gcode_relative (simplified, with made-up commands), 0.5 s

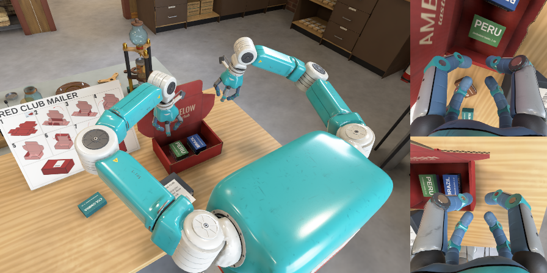R 510 -148 245, 22 10 -97, -71 -66 -23, 27, tips 0 -20 123, 20 0 123, 0 20 123, -20 0 123. L 510 101 182, 6 -11 -99, -45 -89 7, 31, tips 0 22 122, 21 0 122, 0 -22 122, -22 0 122. Base. Camera -119 420 861, 55 -43 -71, -55 -83 8

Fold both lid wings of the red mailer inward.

T1 G91 G1 X0.0 Y0.0 Z0.0 A0.0 B0.0 C0.0 S27.8
T2 G91 G1 X2.2 Y38.3 Z29.6 A-4.1 B1.2 C33.6 S25.3
T2 M100 (thumb) 0.0 -0.4 0.7
T2 M100 (index) -2.2 0.0 0.9
T2 M100 (middle) 0.0 1.1 0.0
T2 M100 (ring) 1.9 0.0 -0.3
